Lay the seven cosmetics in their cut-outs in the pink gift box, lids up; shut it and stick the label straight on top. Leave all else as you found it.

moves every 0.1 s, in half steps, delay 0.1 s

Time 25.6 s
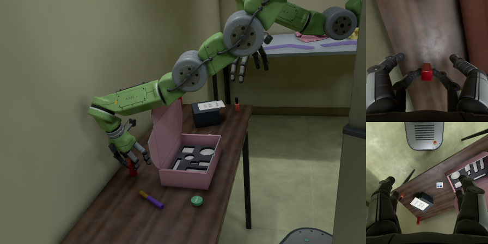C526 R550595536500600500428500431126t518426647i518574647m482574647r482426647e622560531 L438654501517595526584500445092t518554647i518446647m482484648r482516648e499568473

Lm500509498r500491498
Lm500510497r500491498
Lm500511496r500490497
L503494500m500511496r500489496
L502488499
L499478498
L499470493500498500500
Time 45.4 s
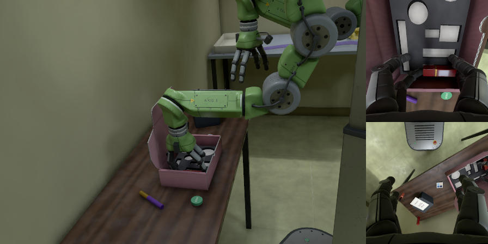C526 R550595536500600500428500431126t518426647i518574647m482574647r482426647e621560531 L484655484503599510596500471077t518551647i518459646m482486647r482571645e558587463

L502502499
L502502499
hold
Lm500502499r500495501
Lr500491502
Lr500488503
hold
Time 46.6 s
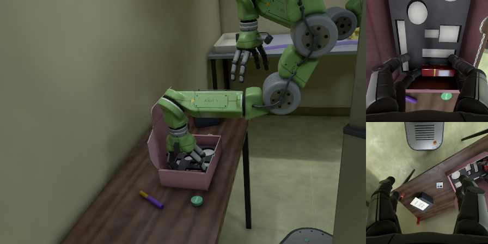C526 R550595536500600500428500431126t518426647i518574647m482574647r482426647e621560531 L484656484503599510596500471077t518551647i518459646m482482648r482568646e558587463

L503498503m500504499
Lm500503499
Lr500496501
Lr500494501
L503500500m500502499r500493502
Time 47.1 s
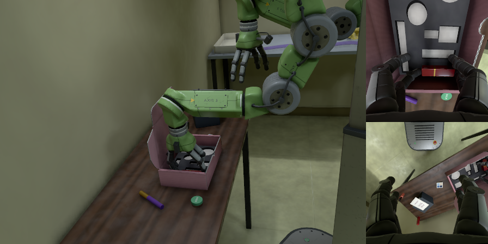C526 R550595536500600500428500431126t518426647i518574647m482574647r482426647e621560531 L485656485503599510596500471077t518551647i518459646m482482648r482569646e558587463

L503502500
hold
L502502499r500499500
hold
Lm500502499r500499500
hold
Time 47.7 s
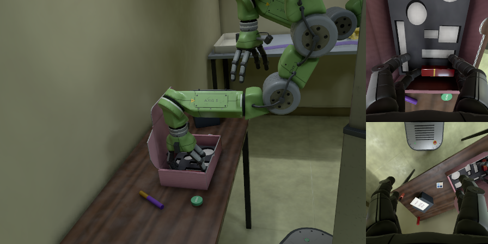C526 R550595536500600500428500431126t518426647i518574647m482574647r482426647e621560531 L485656485503599510596500471077t518551647i518459646m482481647r482569646e558587463

Lm500493500r500501500
Lr500501501
Lm500493500r500500501
Lm500491501r500501501
Lm500490501r500501500
Lm500488502
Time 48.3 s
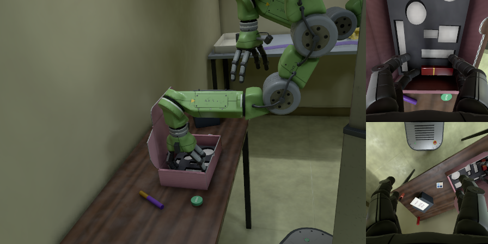C526 R550595536500600500428500431126t518426647i518574647m482574647r482426647e621560531 L485656485503599510596500471077t518551647i518459646m482475646r482570647e558587463

Lr500500499
hold
Lm500497501
Lm500501501
Lm500504501r500502499
Lm500506501
Lm500507500r500501500
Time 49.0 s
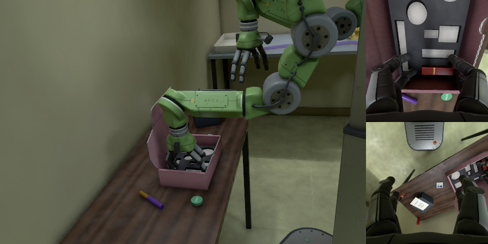C526 R550595536500600500428500431126t518426647i518574647m482574647r482426647e621560531 L484656485503599510596500471076t518551647i518459646m482471648r482571646e558587463

Lm500509499
L504500502m500509498r500499501
L504498502m500506498
L501490504m500500498r500499500
L499480506m500495500
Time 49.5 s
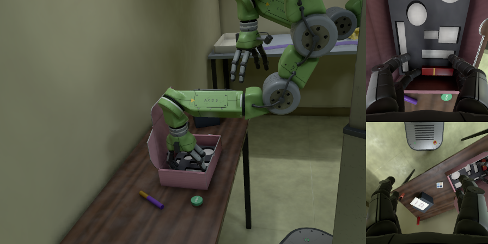C526 R550595536500600500428500431126t518426647i518574647m482574647r482426647e621560531 L484655486503599510596500471077t518551647i518459646m482480646r482570646e558587463

L501460507m500493500
L502444509r500501500
L503440507
L503446507
L504462505
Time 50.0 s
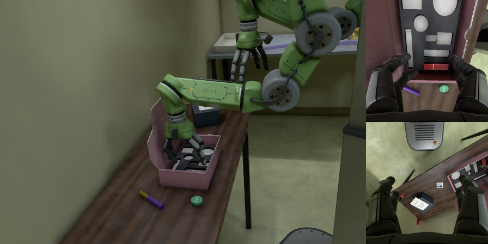C526 R550595536500600500428500431126t518426647i518574647m482574647r482426647e621560531 L485643488503599510596500471077t518551647i518459646m482473646r482571646e558584463

L503476503
L503490500
hold
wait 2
Lt500503500i500509501m500505502r500495501
Li500508501m500511497
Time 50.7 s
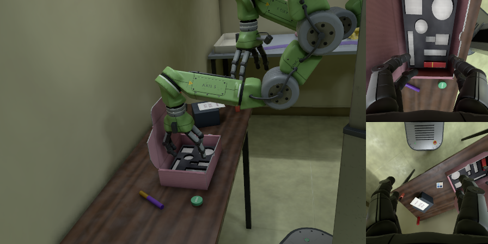C526 R550595536500600500428500431126t518426647i518574647m482574647r482426647e621560531 L485640488503599510596500471076t518551647i518459646m482473646r482571646e557584463

Li500512499m500511497r500495501
Li500512498m500511497r500496500
Li500512498m500511496r500496500
Li500511497m500510496r500496500
Li500511497m500510496r500496500
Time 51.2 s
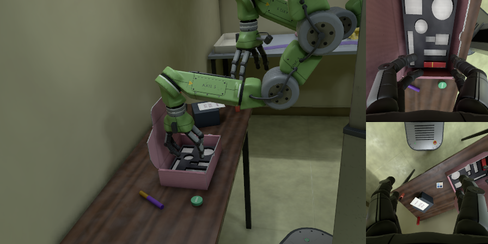C526 R550595536500600500428500431126t518426647i518574647m482574647r482426647e621560531 L485640488503599510596500471062t518554647i518476645m482489642r482563647e557584463

Li500511496m500509497r500496500
Li500509497m500508497r500496500
Li500509498m500508497r500496500
Li500508498m500508497r500496500
Li500507498r500496499
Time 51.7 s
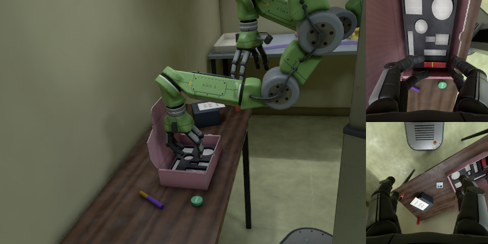C526 R550595536500600500428500431126t518426647i518574647m482574647r482426647e621560531 L485640488503599510596500471048t518554647i518490641m482501638r482558647e557584463

L502498499i500508498m500503499
L499496493500496500500i500507498
L497494484500492497500i500507498
L492490468502486496500i500508497
L486486454502482493500
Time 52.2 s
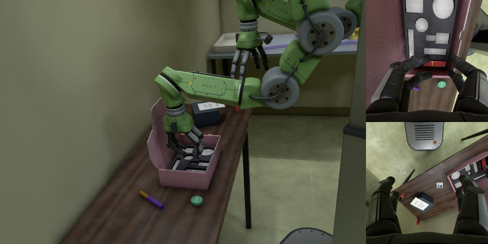C526 R550595536500600500428500431126t518426647i518574647m482574647r482426647e621560531 L484639486504599510597498474037t518554647i518501638m482505636r482554646e556583463

L481484435502474490500
L477480424503468487500e463492496
L475478415501464486500e455488493
L473476413501464486500e449484488
L471478413500464484500
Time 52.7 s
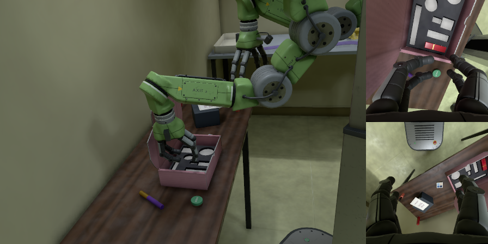C526 R550595536500600500428500431126t518426647i518574647m482574647r482426647e621560531 L478635468511598515599489500032t518554647i518506636m482505636r482554646e547580462

L469482417499464486500
L462496428497464484500
L455512441497464484500
L443530456497464484500
L434544469496464485500
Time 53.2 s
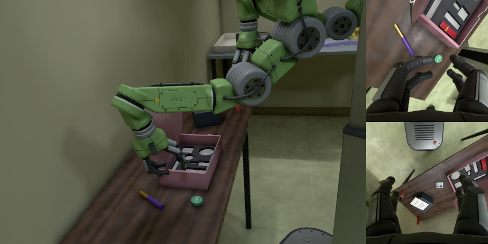C526 R550595536500600500428500431126t518426647i518574647m482574647r482426647e621560531 L468634449520596520591474532032t518554647i518506636m482505636r482554646e528574455

L431552476496464485500
L434552482496466485500
L443544484496472488500
L454532488495478491500
L470522491496486495500
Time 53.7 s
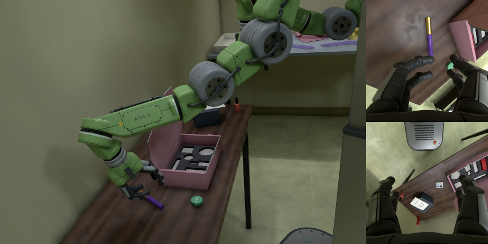C526 R549595535500600500428500431126t518426647i518574647m482574647r482426647e622560531 L452647443528593525574463557032t518554647i518506636m482505636r482554646e505567447

L482512494497492500500
L493506498498496501500
hold
hold
hold
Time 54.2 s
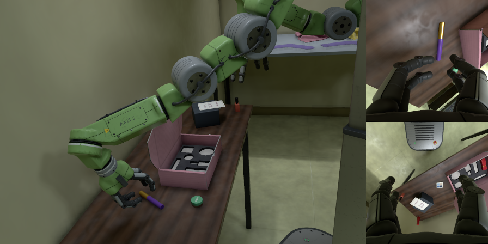C526 R550595536500600500428500431126t518426647i518574647m482574647r482426647e622560531 L448649442528593525569462561032t518554647i518506636m482505636r482554646e501564446

hold
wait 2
L507502505t500501500
L512510508500498500500
L517522515
L521530519500498500500
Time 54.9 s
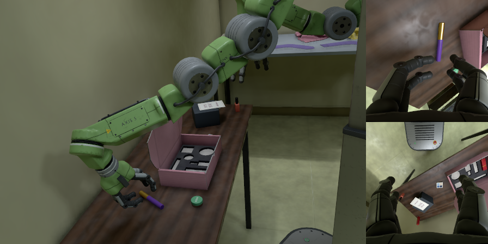C526 R550595536500600500428500431126t518426647i518574647m482574647r482426647e622560531 L449651444528593525569462562033t518555647i518506636m482505636r482554646e502566447

L526538525500498500500
L528542529498496501500
L524540527
L520536522
L513526516
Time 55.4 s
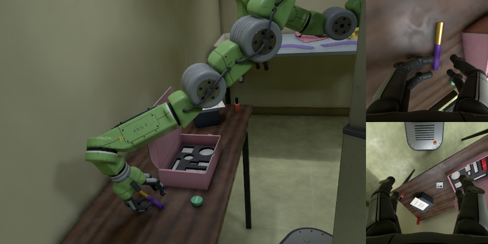C526 R550595536500600500428500431126t518426647i518574647m482574647r482426647e622560531 L455662450527593525568463563033t518555647i518506636m482505636r482554646e506572450

L509518508500500500500
L507510505
L505504503
L504500502
hold
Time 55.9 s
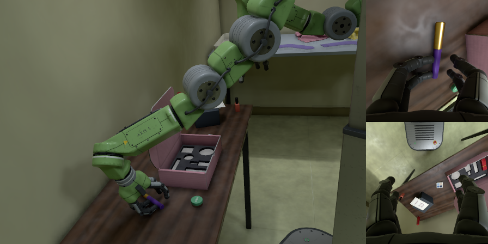C526 R550595535500600500428500431126t518426647i518574647m482574647r482426647e621560531 L456666452527593525568463563033t518555647i518506636m482505636r482554646e506572451

hold
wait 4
L501498502
L500498503
L497498505
L493496508
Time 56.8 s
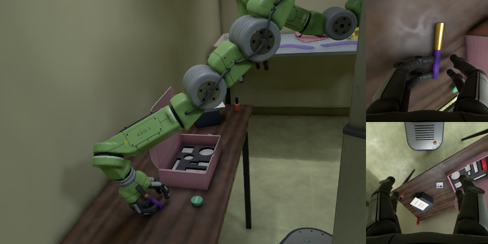C526 R550595536500600500428500431126t518426647i518574647m482574647r482426647e621560531 L456666452527593525568463563033t518555647i518506636m482505636r482554646e506572451

L495496507
L498498504
L500498503
L501498502
hold
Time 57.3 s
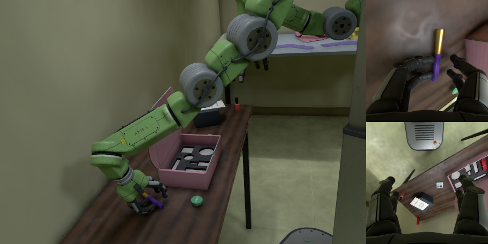C526 R550595536500600500428500431126t518426647i518574647m482574647r482426647e622560531 L454666454527593525568463563033t518555647i518506636m482505636r482554646e504571451

hold
Lt500487500r500492501
Lt500485501
Lt500485500r500492501
Lt500487500r500492500
Lt500488500r500492500
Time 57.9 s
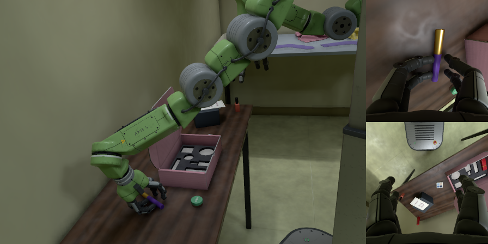C526 R550595536500600500428500431126t518426647i518574647m482574647r482426647e622560531 L454666454527593525568463563018t518539647i518506636m482505636r482546647e504571451

Lt500489500r500492500
Lt500490499r500492500
Lt500488498r500492500
Lt500486497r500493500
Lt500485496i500503498m500502499r500493500
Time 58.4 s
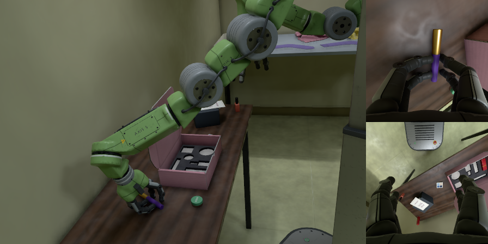C526 R550595536500600500428500431126t518426647i518574647m482574647r482426647e621560531 L454666454527593525568463563010t518529647i518504637m482505637r482535647e504571451

Lt500485496i500505497m500503498r500493500
Lt500485495i500507496m500504497r500493499
Lt500485495i500505497m500506496r500493499
L503494500
L506488501e511510501
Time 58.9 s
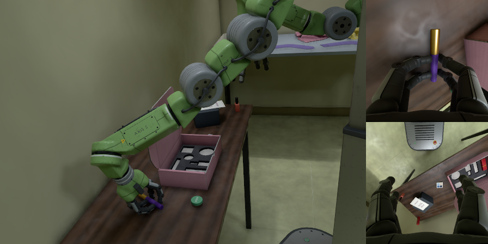C526 R550595536500600500428500431126t518426647i518574647m482574647r482426647e621560531 L454665454527593525568463563009t519527647i518502638m482503637r482530647e504571451

L507474502500498500500t500498500e521516504
L510464502500496500500t499497500
L513460497496484501500t499495500
L519462492490470500500t499492499
L522468490488464502500t499488497
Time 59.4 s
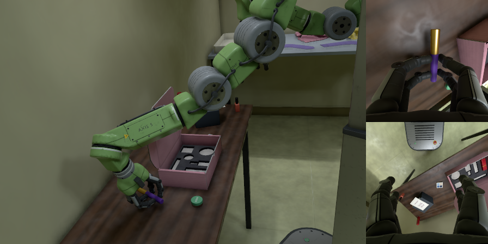C526 R550595536500600500428500431126t518426647i518574647m482574647r482426647e622560531 L456658453525594525563465569010t518528648i518502637m482504637r482530647e514575453

L521476488488462502500t500486496i500505497
L521482488491462502500
L518484488491460502500
L520484489491460502500
L518482488491462502500
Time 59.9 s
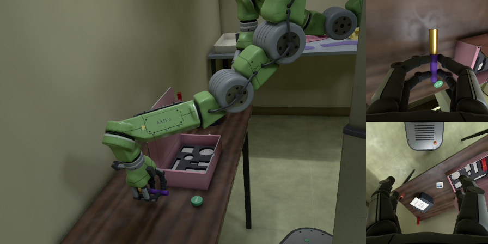C526 R550595536500600500428500431126t518426647i518574647m482574647r482426647e621560531 L460653450514596523535473590009t518526647i518501638m482503637r482530647e526578454

L520482489493462503500
L520484489493460503500
L521484488495460504500
L518484488495462504500
L518484488497462503500
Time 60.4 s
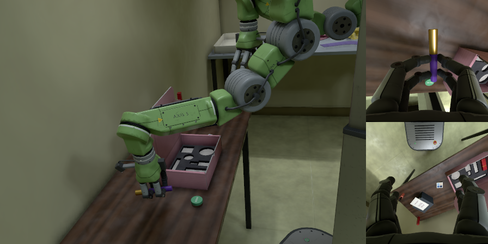C526 R550595536500600500428500431126t518426647i518574647m482574647r482426647e621560531 L465649447504598521503479598009t518526647i518500638m482503637r482530647e537580456

L520484489497460503500
L520482489498460504500
L520482489499462506500
L520484486499462506500
L520484489499460506500
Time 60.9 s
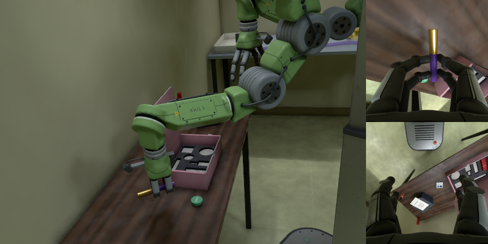C526 R550595535500600500428500431126t518426647i518574647m482574647r482426647e621560531 L469645444493598518469480593009t518526647i518500638m482503637r482530647e547580458

L520484489501460504500
L520484489501460504500
L518484488502462506500
L518484488505462506500e533502512
L518482488505462506500e533502512
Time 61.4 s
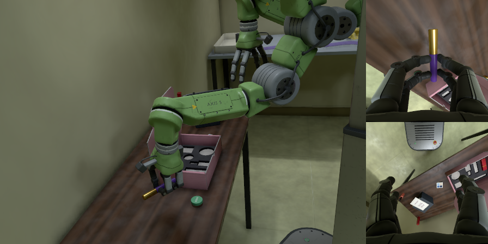C526 R550595536500600500428500431126t518426647i518574647m482574647r482426647e621560531 L473641441482597515440477576009t518526647i518500638m482503637r482530647e556579461

L520484489505462506500e533502515
L520484489505460506500
L520484489508460507500
L518484488508462507500
L517484489508464507500
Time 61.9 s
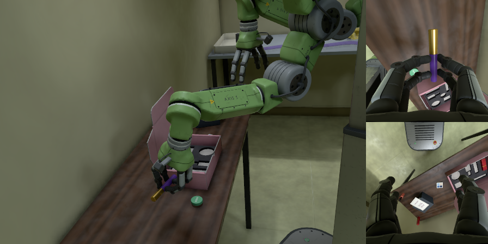C526 R550595535500600500428500431126t518426647i518574647m482574647r482426647e621560531 L477637438472595513419469549009t518526647i518500638m482503637r482530647e564579465

L515486490508468507500
L515488493507474505500
L511492494505482503500
L506494498503488503500
L503496497
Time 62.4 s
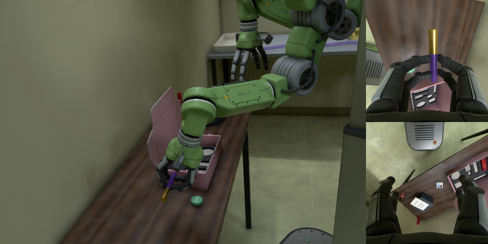C526 R550595536500600500428500431126t518426647i518574647m482574647r482426647e621560531 L480634436465593511411463527009t518526647i518500638m482503637r482530647e568578468

hold
hold
hold
B501498500
B505491500
B511480500
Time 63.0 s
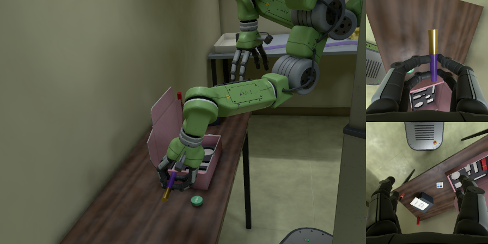C526 R550595536500600500428500431126t518426647i518574647m482574647r482426647e622560533 L480634436464593511411463526009t518526647i518500638m482503637r482530647e569578470

L503498507500500500500 B518469499
L504496512 B523460499
B528452499
B531446499
B533442499
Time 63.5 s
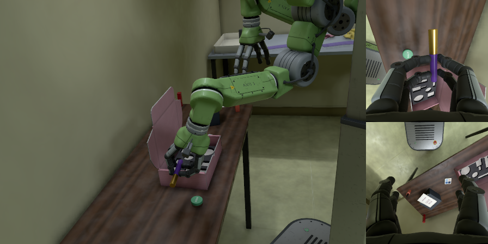C526 R557595557500600500428500431126t518426647i518574647m482574647r482426647e629560556 L486634457464593511411463526009t518526647i518500638m482503637r482530647e576577493

B533441499
B533441499
B532443499
B530447499
B526453499
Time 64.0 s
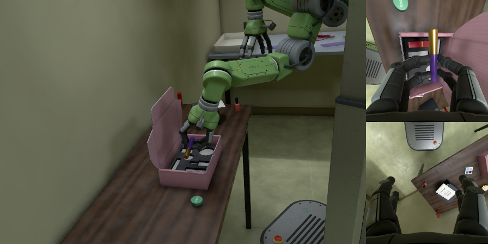C526 R567595591500600500427500431126t518426647i518574647m482574647r482426647e639560589 L496634491464593511411463527009t518526647i518500638m482503637r482530647e586578526

B522461499
B517470499
B511481500
B505492500
hold
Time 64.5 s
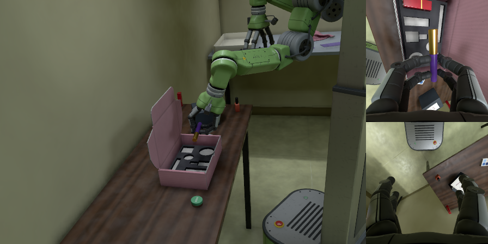C526 R573595610500600499427500431126t518426647i518574647m482574647r482426647e644560604 L502634510464593510411463527009t518526647i518500638m482503637r482530647e590578541

hold
hold
hold
hold
L497500500
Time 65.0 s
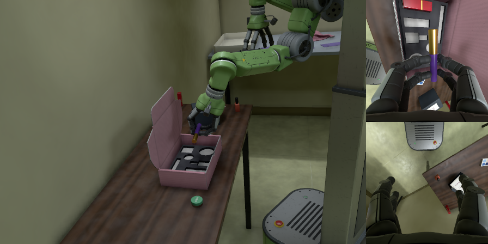C526 R572595608500600500427500432126t518426647i518574647m482574647r482426647e644560603 L501634508465593511411463527009t518526647i518500638m482503637r482530647e590578541

L488504492
L472512479
L459520469
L447526460
L443526459498500501500
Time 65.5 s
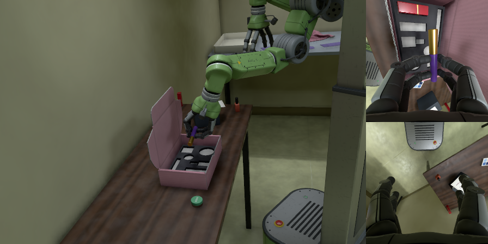C526 R572595608500600500427500432126t518426647i518574647m482574647r482426647e644560604 L495637504465593511411463527009t518526647i518500638m482503637r482530647e581579536

L446524462
L455520470
L470512478
L481506487
L492504493
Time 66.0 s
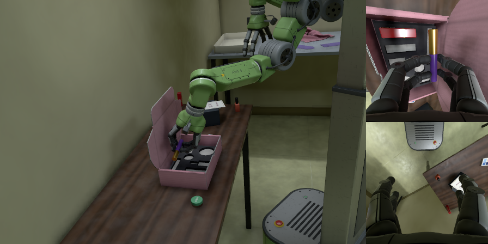C526 R572595608500600500427500431126t518426647i518574647m482574647r482426647e644560604 L482643496464593511411463527009t518526647i518500638m482503637r482530647e570580529

hold
L503498500
hold
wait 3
L502502499500502503500
L499506498500504503500
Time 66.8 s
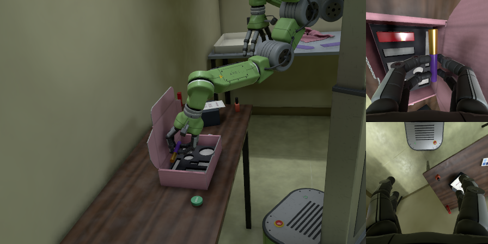C526 R572595608500600500427500431126t518426647i518574647m482574647r482426647e644560604 L482644495464593511411463527009t518526647i518500638m482503637r482530647e570580529

L496514498501506504500
L495522497502510506500
L493532495502512509500
L492536496501510507500
L493538498499508506500
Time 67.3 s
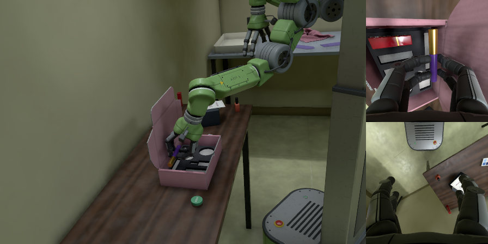C526 R572595608500600500427500431126t518426647i518574647m482574647r482426647e644560604 L480649495460591515416458533009t518526647i518500638m482503637r482530647e568582527

L496532498
L500526500
L500520500501500502500
L500512500
L500508500
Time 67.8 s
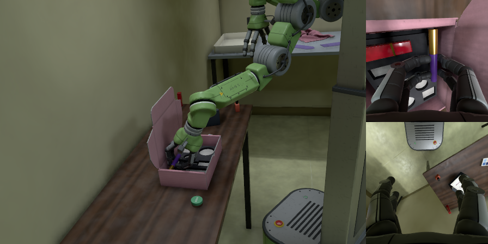C526 R572595608500600500427500431126t518426647i518574647m482574647r482426647e644560604 L478657494459590516418456536009t518526647i518500638m482503637r482530647e567583526

hold
hold
hold
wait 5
L500500500
L498502501500498503500
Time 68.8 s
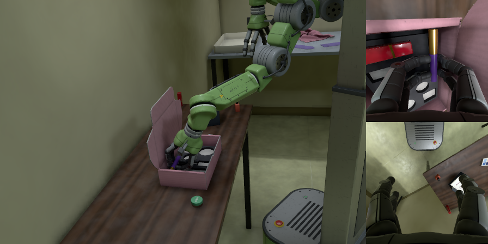C526 R572595608500600500427500431126t518426647i518574647m482574647r482426647e644560604 L478658494459590516418456536009t518526647i518500638m482503637r482530647e566583526

L498502501
hold
hold
hold
Lt500509500i500501500m500501500r500507500
Li500501500m500501500
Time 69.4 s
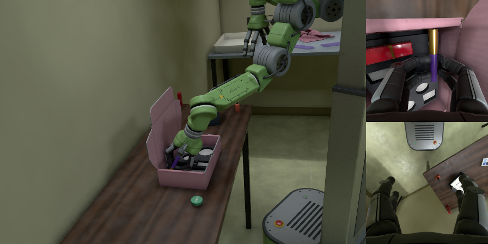C526 R572595608500600500427500431126t518426647i518574647m482574647r482426647e644560604 L478659494458589516418455535010t518527647i518501638m482503637r482530647e567584526

Lt500509500i500499500m500500499r500508501
Lt500509499i500499500m500499500r500508500
Lt500503500r500508500
hold
Lt500498500r500503499
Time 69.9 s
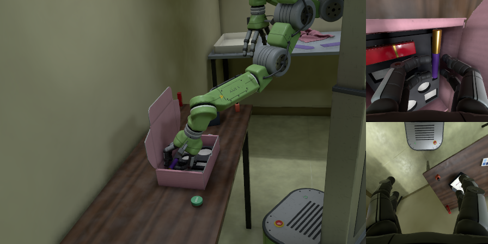C526 R572595608500600500427500431126t518426647i518574647m482574647r482426647e644560604 L478659494458589516418455535021t518537647i518500638m482503637r482540648e567584526

Lt500498500r500499499
Lr500494500
Lr500494500
Lr500496500
Lr500499500
Lr500501500
L503496500
